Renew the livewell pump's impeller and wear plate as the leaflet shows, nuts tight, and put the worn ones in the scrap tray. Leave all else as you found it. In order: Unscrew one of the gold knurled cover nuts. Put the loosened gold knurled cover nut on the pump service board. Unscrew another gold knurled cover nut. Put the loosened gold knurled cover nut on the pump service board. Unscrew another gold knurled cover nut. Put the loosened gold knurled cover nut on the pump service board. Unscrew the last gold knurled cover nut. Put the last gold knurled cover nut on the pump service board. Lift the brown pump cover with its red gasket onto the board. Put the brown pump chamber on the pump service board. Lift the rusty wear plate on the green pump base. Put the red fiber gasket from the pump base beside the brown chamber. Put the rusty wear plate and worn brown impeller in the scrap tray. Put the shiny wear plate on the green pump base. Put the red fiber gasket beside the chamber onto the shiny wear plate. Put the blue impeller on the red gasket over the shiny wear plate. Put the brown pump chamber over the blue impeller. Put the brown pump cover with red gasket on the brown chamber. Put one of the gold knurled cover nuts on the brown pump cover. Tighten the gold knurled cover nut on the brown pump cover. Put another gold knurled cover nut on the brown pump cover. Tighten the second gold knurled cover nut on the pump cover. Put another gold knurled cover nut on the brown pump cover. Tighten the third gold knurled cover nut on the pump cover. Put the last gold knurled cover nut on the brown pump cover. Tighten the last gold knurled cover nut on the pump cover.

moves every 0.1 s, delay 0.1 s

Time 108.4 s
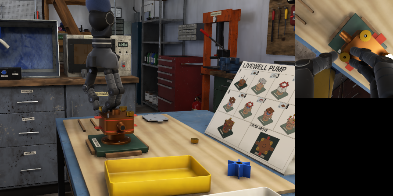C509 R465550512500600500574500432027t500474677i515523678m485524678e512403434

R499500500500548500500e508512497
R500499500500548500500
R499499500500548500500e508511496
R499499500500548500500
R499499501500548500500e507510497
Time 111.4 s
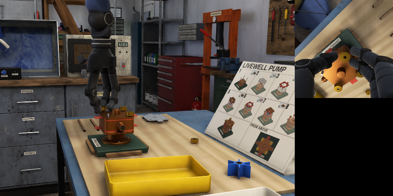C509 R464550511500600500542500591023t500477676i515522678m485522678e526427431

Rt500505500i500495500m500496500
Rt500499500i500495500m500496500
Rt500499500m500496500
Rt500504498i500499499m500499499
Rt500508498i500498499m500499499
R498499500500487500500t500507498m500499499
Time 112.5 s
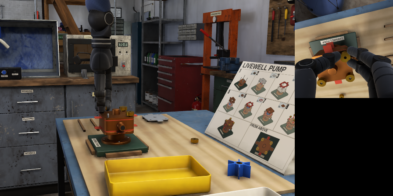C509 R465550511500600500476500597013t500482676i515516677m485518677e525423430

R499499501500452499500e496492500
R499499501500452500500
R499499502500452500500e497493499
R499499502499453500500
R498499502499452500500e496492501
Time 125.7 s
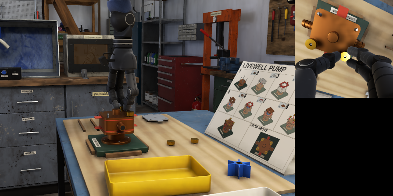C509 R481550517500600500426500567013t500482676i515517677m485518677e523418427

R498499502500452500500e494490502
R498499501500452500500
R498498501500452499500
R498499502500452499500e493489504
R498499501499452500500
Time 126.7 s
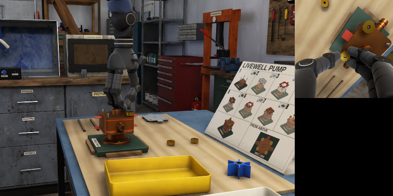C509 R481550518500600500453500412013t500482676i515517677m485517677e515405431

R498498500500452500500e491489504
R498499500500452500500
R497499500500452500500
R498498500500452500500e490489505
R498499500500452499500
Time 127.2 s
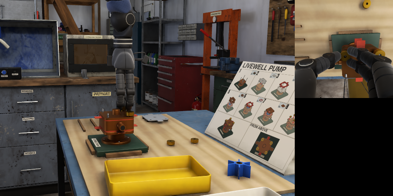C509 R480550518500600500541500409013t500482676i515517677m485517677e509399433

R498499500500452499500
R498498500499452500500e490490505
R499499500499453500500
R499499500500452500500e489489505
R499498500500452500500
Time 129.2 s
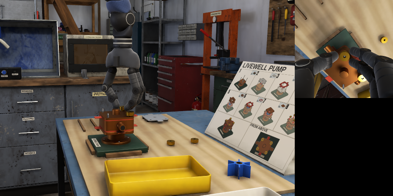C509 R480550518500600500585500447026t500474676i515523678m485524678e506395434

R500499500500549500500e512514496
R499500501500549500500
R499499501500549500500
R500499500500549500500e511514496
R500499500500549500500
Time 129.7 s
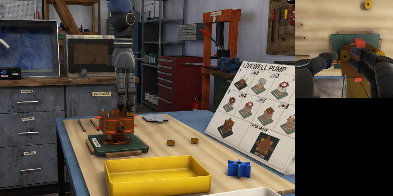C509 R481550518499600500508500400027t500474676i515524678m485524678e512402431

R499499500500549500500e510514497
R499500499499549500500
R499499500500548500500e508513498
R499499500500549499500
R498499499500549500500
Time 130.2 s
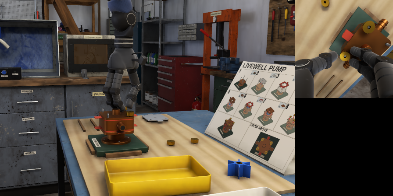C509 R481550518500600500425500434027t500474676i515523678m485524678e517409429

R498499499500549500500i500501500e509514497
R499500499500548500500
R498499500500547500500e507512498
R499499499500547500500
R498499500500547500500
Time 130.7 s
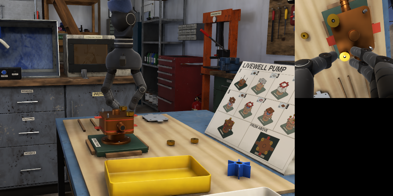C509 R481550517500600501402500519028t500474676i515524678m485524678e522415427

R498500500500547500500e506512499
R498499500500546500500
R497499500500546500500
R497499500500547500500e506513499
R498499500500547500500
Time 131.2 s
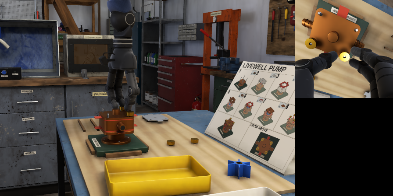C509 R480550517500600500453500588028t500474676i515524678m485524678e525422427

R498499500500547500500e505511499
R498500500500547500500
R498499501500547500500e505511499
R498499501500546500500
R498499501500535500500
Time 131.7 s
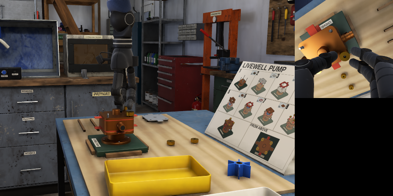C509 R480550517500600500539500592027t500474676i515524678m485524678e527427426

R497499501500515500500
R498499500500503500500
hold
hold
hold
Rt500504500i500495500m500496500
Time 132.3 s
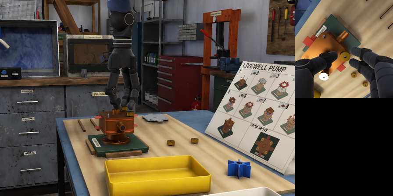C509 R480550517500600500551500586028t500474676i515524678m485524678e528429426

Rt500509500
Rt500504500i500495500m500496500
Rt500504500i500495500m500496500
Rt500499500i500495500m500496500
Rm500496500
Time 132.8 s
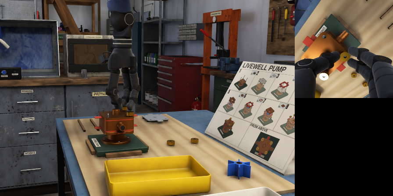C509 R480550517500600500551500586015t500480676i515517678m485518678e528428426

Rt500502499i500499499m500499500
R499499500500497500500t500506498i500497498m500498499
R499499500500480500500t500508497i500495497m500496498e498495500
R499499500500462500500t500507498i500495498
R499498500500454499500m500496498e495490501
R500498500500453499500
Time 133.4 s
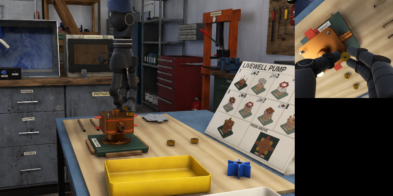C509 R480550517500600500515500599012t500482676i515516677m485517677e527425426

R499498501500453500500e496491500
R500498501499453500500t500506498m500496499
R500498501499453500500e495490502
R499498501500453500500
R499498501500452500500e495490500
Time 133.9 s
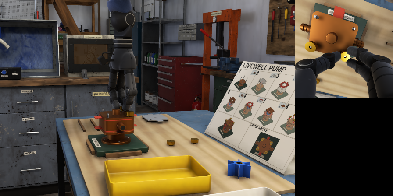C509 R481550517500600500432500574012t500482676i515515677m485517677e524419427

R499499501500452500500
R498499502500453500500e495490502
R499498502500453500500
R498498501500452500500e494490502
R498499501500452500500
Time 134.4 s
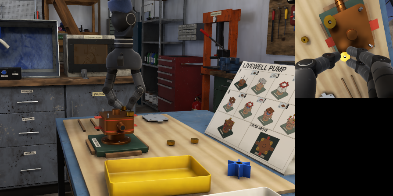C509 R481550517500600500400500493012t500481676i515515677m485517677e520413428

R498499502500453500500e493489503
R498498502500453500500
R498498501500452500500
R498498501500453500500e492490503
R498499501500452500500
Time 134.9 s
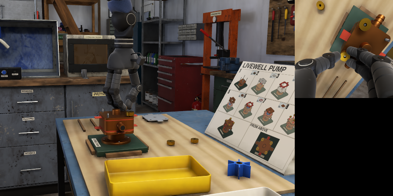C509 R481550518499600500444500417012t500481676i515515677m485517677e516407430

R497499501500451500500e491488504
R497498501500451500500
R497499501500451500500
R498498500500451500500e491489503
R498498500500451500500
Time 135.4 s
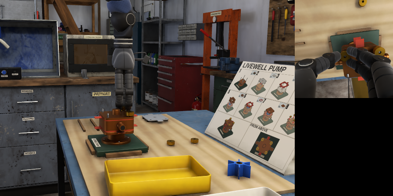C509 R480550518499600500533500406012t500482676i515516677m485517677e510400433

R497499500500451500500e490489504
R498498500500450500500
R498498500500450500500e490489504
R498499500500451500500
R499498500500451500500e489488505
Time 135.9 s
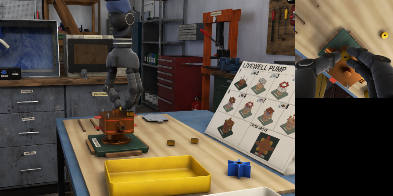C509 R480550518500600500596500471012t500482676i515516677m485517677e503393436

R499498500500450500500
R499498500500450500500
R499499500500460500500t500507497i500496499e491492503
R499499501500480500500
R499498501
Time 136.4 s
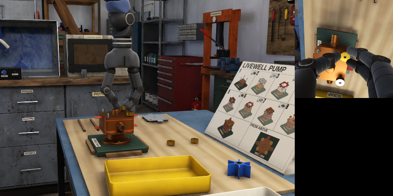C509 R480550517500600500586500550012t500482676i515515677m485517677e497387438

hold
hold
Rt500504498i500498499m500498499
R499499501501504500500t500501500i500499500m500499500
R499499502501521500500t500499500i500502500m500501500
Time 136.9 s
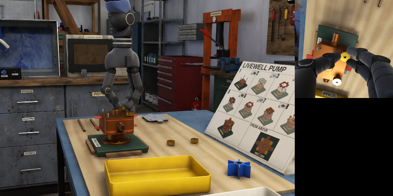C509 R480550517500600500587500550013t500481676i515515677m485517677e498388437

R499498502500540500500t500498500i500503500m500503500e512511496
R499499502500549500500t500497500i500505500m500504500
R499500501500550500500t500495500i500507500m500505500
R499499501500549500500m500505500e513513496
R499499501500549500500m500503500
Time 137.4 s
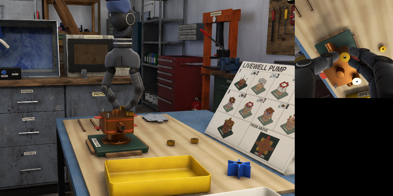C509 R480550518499600500595501468025t500475677i515522677m485523678e505394434

R498499501500550500500
R500499500500550500500e511514496
R500499501500549500500
R499499501500550500500
R499499500499550500500e511514497
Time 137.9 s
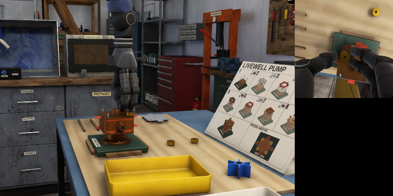C509 R480550518499600501529501404027t500474677i515524678m485524678e511401432

R500500500499549500500
R499499500500549499500
R499499499500549499500e510513496
R499499500500548500500
R499499500500547500500e509513497
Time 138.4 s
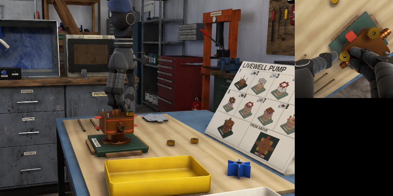C509 R481550518500600500441500419027t500474677i515524678m485524678e517408430

R499500499500547500500
R498499500500547500500e508512497
R499500499500547500500
R498499500500547500500e507513497
R498499499500547500500
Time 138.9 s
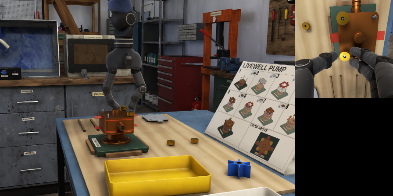C509 R481550517500600500400500496027t500474677i515523677m485524678e521414428

R498499499500547500500e507512498
R498499499499547500500
R498499500500547500500
R498499501500547500500e506513498
R498499500500548500500
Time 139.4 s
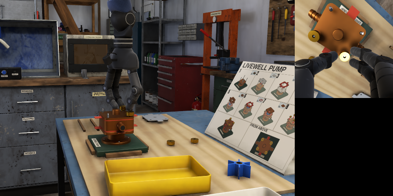C509 R480550517500600500434500575027t500474677i515523677m485524678e524420427

R498499500500547500500e505511499
R497499500500547500500
R497499501500548500500
R498500501500547500500e505512499
R498500501500547500500
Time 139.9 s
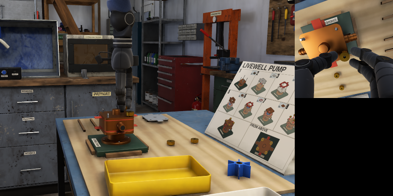C509 R480550517500600500518500598027t500474677i515524677m485524678e527426426

R498499500500538500500
R498499500500520500500
hold
R498499501
hold
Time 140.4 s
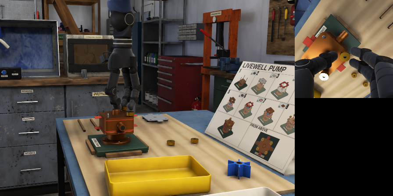C509 R480550517499600500551500586027t500474677i515523677m485524678e528429426

Rt500505500i500496500m500496500
hold
Rt500505500m500496500
Rt500505500i500496500m500496500
Rt500501500m500496500
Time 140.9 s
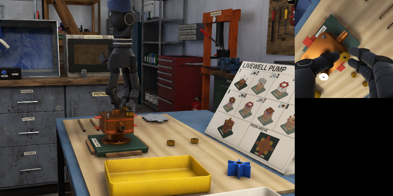C509 R480550517499600500551500586018t500480677i515519677m485520678e528429426

Rt500499500i500496501m500496501
Rt500503499i500501500m500499500
Rt500506498i500499499m500498499
R499499500500491500500t500510497i500497498m500496498e498496500
R499499500500472499500
R499498500500458499500m500495498
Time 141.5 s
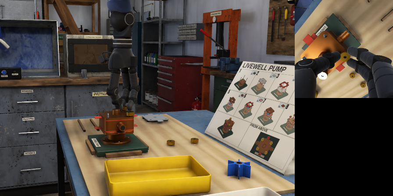C509 R480550517500600500534500594013t500482676i515516677m485518678e527427426

R500498501500453500500i500496499e497492499
R500499501500452500500m500495498
R500498501500452500500i500497499e495490500
R500498502500452500500
R499498502500452500500e495490501
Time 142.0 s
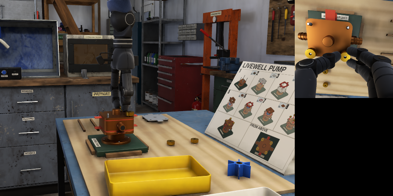C509 R480550517500600500448500586012t500482676i515516677m485517678e525422427

R499498502500452500500
R499498502500452500500e495490501
R499498502500452500500
R498498502500452500500e494490503
R498498502500452500500
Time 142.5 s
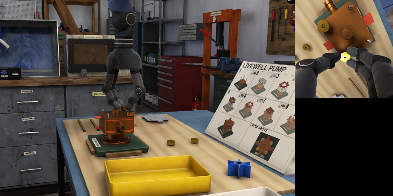C509 R481550517500600500401500512012t500482676i515516677m485517677e522415428

R498498502500453500500e493489503
R498498502500453500500
R498498502500452500500
R497498502500452500500e493489503
R497498501500453500500
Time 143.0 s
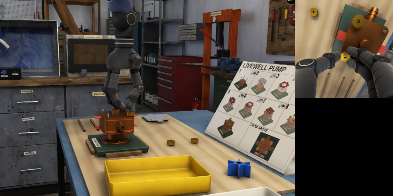C509 R481550518500600500429499430012t500482676i515516677m485517677e517409430

R497498501500453500500e492489503
R497498501500453500500
R497498501500452500500e492489503
R497498500500452500500
R497498500500451500500e491488503
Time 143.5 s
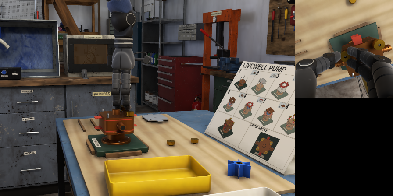C509 R480550518500600500511500401012t500482676i515516677m485517677e512402432

R497498500500450500500
R498498500500450500500e490488504
R498498500500451500500
R498498500500451500500e490489504
R498498500500451500500
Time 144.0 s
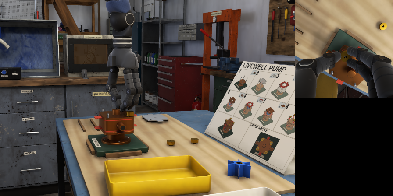C509 R480550518500600500587500450012t500482676i515516677m485517678e506395435

R499498500500450500500e489489504
R499498500500450500500
R499498500500451500500e488489505
R499498500500451500500
R499498500500465500500
